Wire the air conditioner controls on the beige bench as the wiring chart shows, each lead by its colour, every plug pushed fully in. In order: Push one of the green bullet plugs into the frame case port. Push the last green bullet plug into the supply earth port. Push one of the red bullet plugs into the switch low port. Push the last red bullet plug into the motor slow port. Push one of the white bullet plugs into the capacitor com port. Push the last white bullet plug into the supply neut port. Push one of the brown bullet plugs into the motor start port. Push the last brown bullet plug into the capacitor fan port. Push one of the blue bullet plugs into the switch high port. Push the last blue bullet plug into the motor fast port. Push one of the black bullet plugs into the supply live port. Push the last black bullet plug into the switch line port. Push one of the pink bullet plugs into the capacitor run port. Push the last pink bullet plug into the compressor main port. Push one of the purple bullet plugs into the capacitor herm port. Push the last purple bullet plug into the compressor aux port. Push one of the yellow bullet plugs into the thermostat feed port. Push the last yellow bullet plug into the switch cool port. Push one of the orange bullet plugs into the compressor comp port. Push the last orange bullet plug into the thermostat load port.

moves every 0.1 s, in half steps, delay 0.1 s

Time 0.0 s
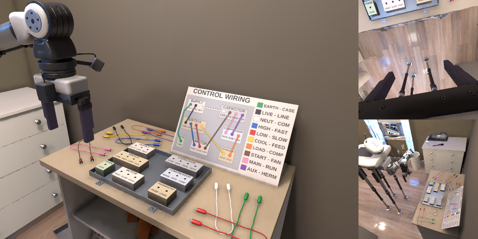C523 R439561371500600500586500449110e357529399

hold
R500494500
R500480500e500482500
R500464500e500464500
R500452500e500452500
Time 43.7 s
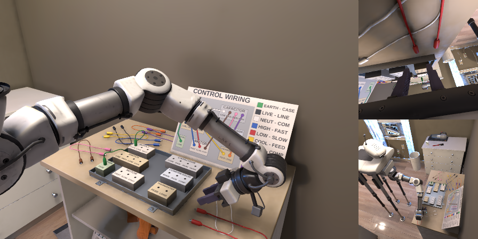C523 R517627395432566533456500410036e481544397

R499546497
R499540497e509520492
R499534497
R500518500
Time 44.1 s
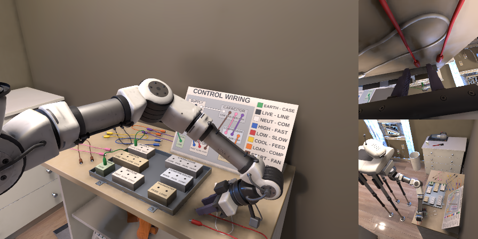C523 R517637395432565533456500410036e483551396

R500506500
hold
R500500500500500500464
hold
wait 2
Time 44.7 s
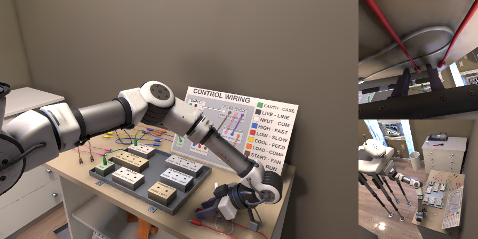C523 R517638395432565533456500410036e483551396

hold
hold
hold
hold
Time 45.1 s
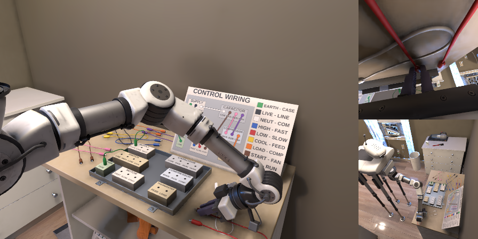C523 R517638395432566533456500410011e483551396

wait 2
R500486500
R497468501499496497500
R496452499496488488500
R497444495490480478500
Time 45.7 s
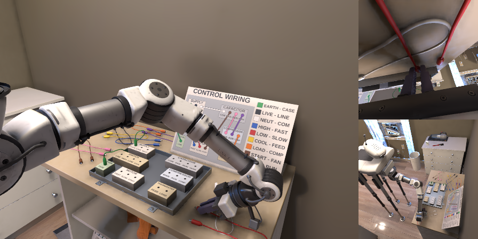C523 R517634395433567531458500409011e480547399

R500444494490474473500e446450537
R500446494489470471500e442452536
R500436494491470470500e436448534
R500420494492468468500e424442534
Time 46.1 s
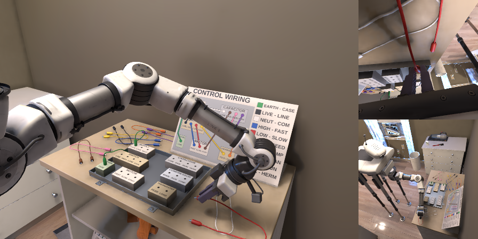C523 R517624394441579517473500404011e471539404

R502404494493458458500e405432534
R504394493496450448500e379432534
R506390494502444442500e367456534
R508392496507444439500e367488532
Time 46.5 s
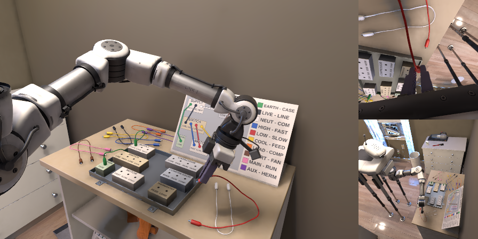C523 R517601392471596498507500400011e445524413

R508390501514442439500e379498523
R507388504519442441500e396490510
R507384504524446447500e422488501
R504378506526450452500e445482494
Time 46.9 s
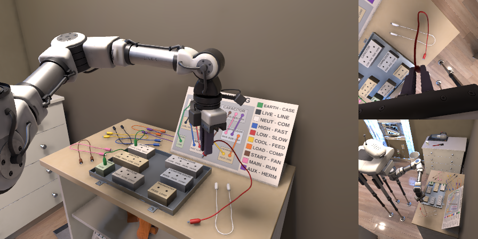C523 R519578392513599507547500412011e423522416

R499374508528456461500e468482494
R495374509527462469500e489482494
R487376513525466475500e497476491
R479380520524470478500
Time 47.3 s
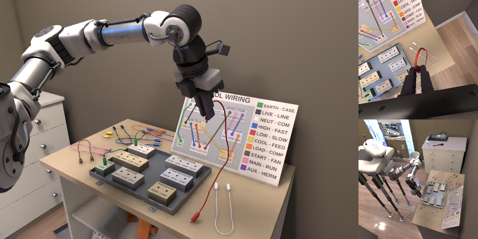C523 R518555394532590529569498428011e419519415

R466390533523472482500
R454404544520476485500
R448418548514484490500
R445428551508492494500e442488485
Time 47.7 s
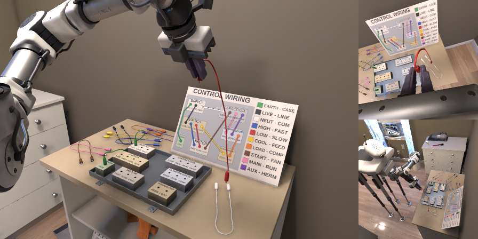C523 R510529401537578551583498444011e410511410

R439434556505496497500
R432440560
R421456573e423514485
R412474587e413526484
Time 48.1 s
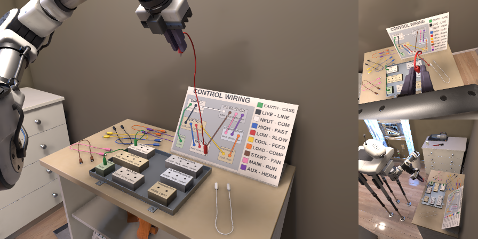C523 R496516413537576554584498446012e396512407

R405488595e416542487
R403496594e425554490
R405500597e432552488
R405502597e441550487
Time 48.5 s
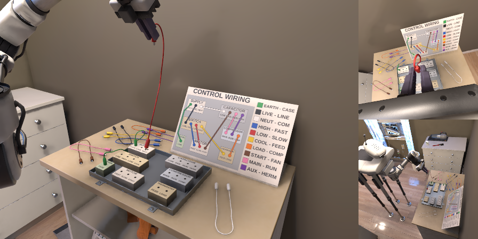C523 R477514433537576554584498446012e380522405

R403500596e448544485
R403500596e457536484
R403500596e461532483
R405502597e472530489
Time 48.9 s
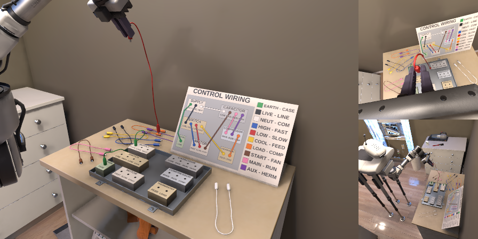C523 R456514453537576554584498446012e370530402

R405504597e480520491
R405508595e484518492
R409522590e484522492
R415538584
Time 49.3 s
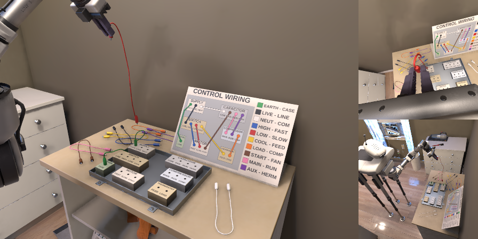C523 R439514471537576554584498446012e367534400

R427554575
R436562567
R442568561
R446574554e487540494
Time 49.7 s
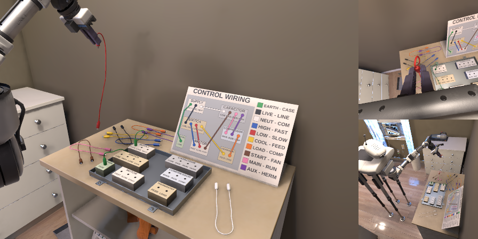C523 R421526488537575554584498446012e364544400

R459588541e489560494
R475602525
R497612508
R513614492
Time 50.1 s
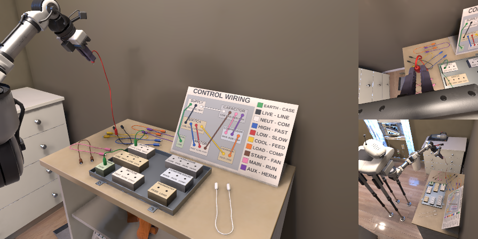C523 R414546496536575555584498446012e362558398

R524610478e486582472
R533606469e489574471
R544598458e493572470
R557590447e499570472
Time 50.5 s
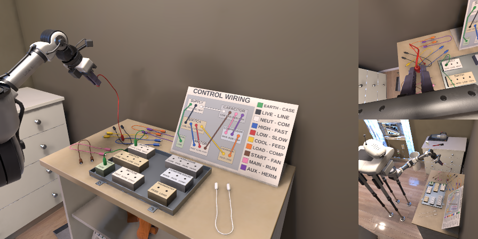C523 R418566492536575555585499447012e360571394

R569580437e502564473
R576572428
R580572425
R579578427
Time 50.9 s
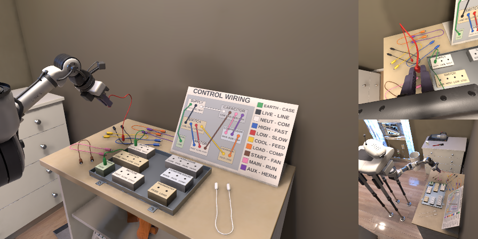C523 R432583480536575555585499447012e360585388

R567580438e516556476
R552576450e513550475
R546564456e515542480
R543548459
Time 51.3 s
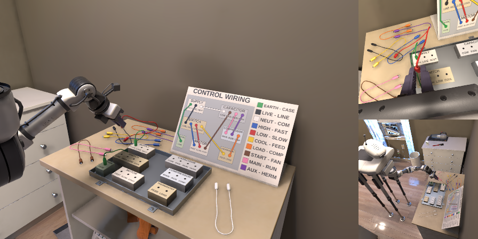C523 R446599467536575555585498447012e364598383

R527526475
R509508490
hold
R500500500
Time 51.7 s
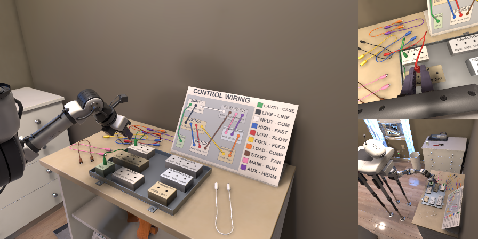C523 R452605461536575555585498447012e366603381

hold
hold
R515516486
R528534473
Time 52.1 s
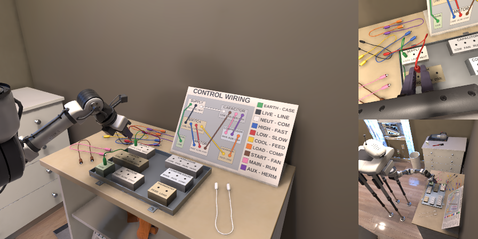C523 R452606461536575555585498447012e366603381

R524548478
R507552492
R500544500e501516479
R497530501
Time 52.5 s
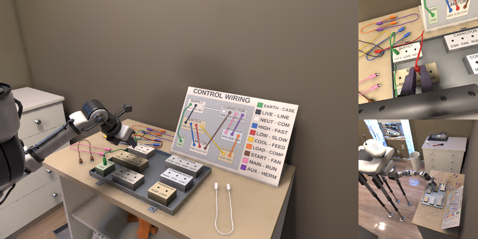C523 R456616458536575555585498447012e369609376

R497516501
hold
hold
hold
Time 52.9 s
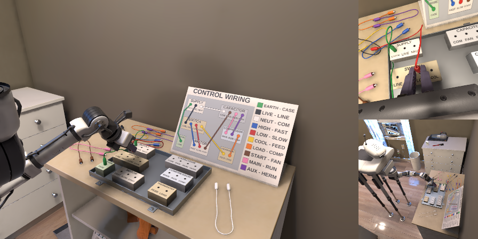C523 R456619458536575555585498447012e368610375

hold
hold
hold
hold
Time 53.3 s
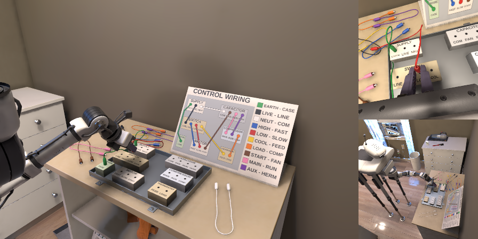C523 R456619458536575555585498447012e368610375

hold
hold
R499508502
R497516501
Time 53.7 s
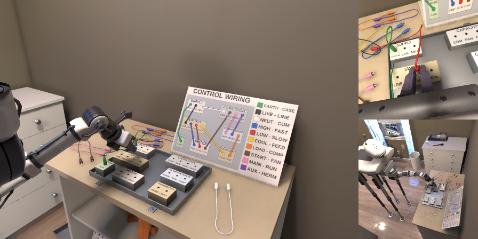C523 R456619458536575555585498447012e368610375

R497524501
R500524500
R500522500
R500518500
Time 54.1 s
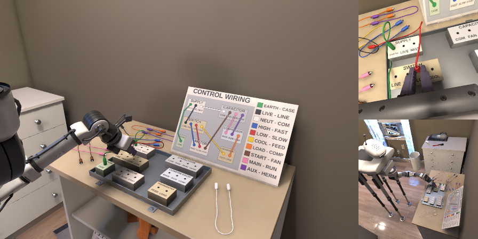C523 R455623458536575555585498447012e369612372

R500520500
R500522500
R500526500
R499530502
